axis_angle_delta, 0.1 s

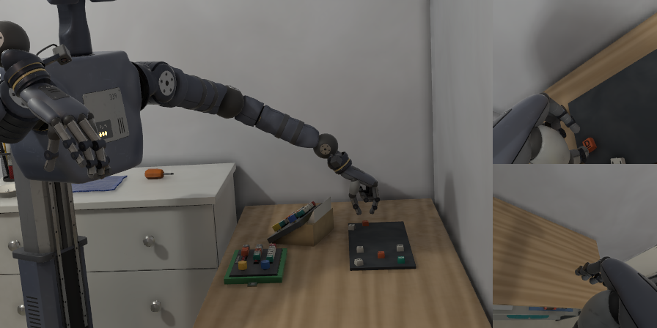R 436 -427 442, 0 0 -100, 100 0 0, 96, tips 15 -12 123, 21 106 124, 4 106 125, -13 107 122, -28 104 102. L 420 721 55, 1 -1 -100, -86 -51 0, 11, tips 15 -29 125, 15 -65 125, 6 -44 75, -10 -40 66, -21 -39 60. Base. Camera 1296 -1282 675, -53 83 -21, 85 52 -7

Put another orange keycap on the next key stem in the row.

right position: 0.0 0.0 0.0
left position: -0.1 0.2 -1.0; rotation: 0.32 0.58 0.75 0.8; gripper: 1.1; thumb: 0.0 0.0 0.0; index: 0.0 0.0 0.0; middle: 0.0 0.0 0.0; ring: 0.0 0.0 0.0; little: 0.0 0.0 0.0
base: 0.0 0.0 0.0
